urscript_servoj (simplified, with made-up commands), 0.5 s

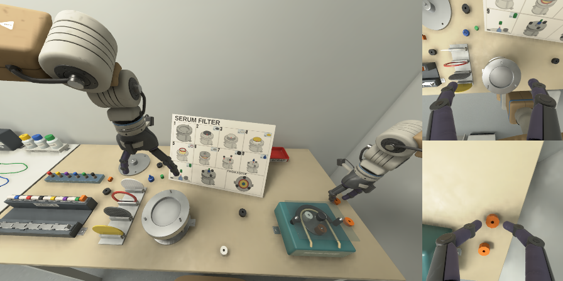R joints 108 51 -135 77 -61 16 -162, 417 -482 35, 0 0 -100, 15 -99 0, 38, tips 0 -28 146, 0 27 147. L joints 132 23 -113 109 -72 33 -96, 363 190 230, 0 0 -100, 0 -100 0, 126, tips 0 75 146, 0 -74 147. Torso joints 474. Base. Camera 110 2 555, 78 4 -63, 4 -100 0
right: servoj([1.8868, 0.8825, -2.3509, 1.3523, -1.0564, 0.2864, -2.8214])
right: rq_move(178)
right: set_thumb([0.000, -0.028, 0.146])
right: set_index([0.000, 0.027, 0.147])
left: servoj([2.3103, 0.3966, -1.9681, 1.9067, -1.2607, 0.5803, -1.6724])
left: rq_move(0)
left: set_thumb([0.000, 0.075, 0.146])
left: set_index([0.000, -0.074, 0.147])
set_torso([0.474])
set_base([0.000, 0.000, 0.0000])

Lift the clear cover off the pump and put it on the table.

right: servoj([2.1361, 0.9111, -2.2543, 1.4414, -1.3686, 0.3455, -2.7978])
right: rq_move(189)
right: set_thumb([0.000, -0.025, 0.146])
right: set_index([0.000, 0.024, 0.146])
set_base([0.000, 0.000, 0.0001])
